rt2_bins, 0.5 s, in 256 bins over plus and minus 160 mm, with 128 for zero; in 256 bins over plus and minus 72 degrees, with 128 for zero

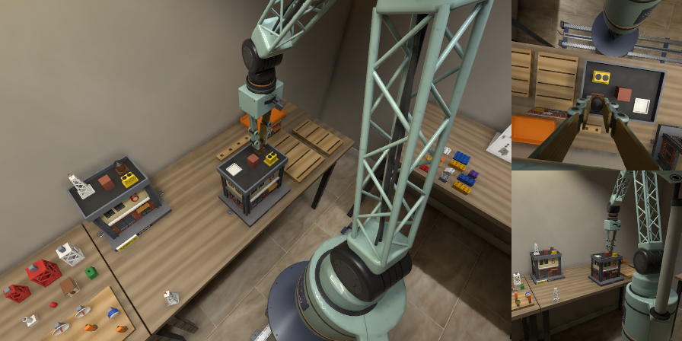R 315 -449 241, 0 0 -100, 68 74 0, 27. Base. Camera 308 202 930, 2 -60 -80, -100 -4 1

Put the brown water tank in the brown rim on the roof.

0 128 127 120 126 128 128 223 128 128 128
